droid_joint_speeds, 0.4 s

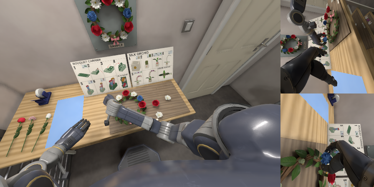R joints -21 22 -33 83 -19 -65 -3, 487 82 92, 41 -34 -85, 64 77 0, 40, tips 15 18 124, 24 74 125, 6 73 125, -10 41 59, -21 41 53. L joints 13 -31 33 124 70 -72 -123, 324 291 135, 64 24 -73, -44 89 -9, 96, tips 15 12 123, 21 -106 124, 4 -106 125, -13 -107 122, -28 -104 102. Torso joints 708. Base. Head -15 55. Camera 102 -18 709, 55 -15 -82, -26 -97 0

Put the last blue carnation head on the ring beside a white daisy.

[0.01, -0.02, 0.00, -0.02, -0.02, 0.04, 0.01, 0.74, 0.000, 0.000, 0.000, 0.000, 0.000, 0.000, 0.000, 0.000, 0.000, 0.000, 0.000, 0.000, 0.000, 0.000, 0.000, 0.00, 0.00, 0.00, 0.00, 0.00, 0.00, 0.00, 0.00, 0.000, 0.000, 0.000, 0.000, 0.000, 0.000, 0.000, 0.000, 0.000, 0.000, 0.000, 0.000, 0.000, 0.000, 0.000, 0.000, 0.000, 0.000, 0.000, 0.00, 0.00]
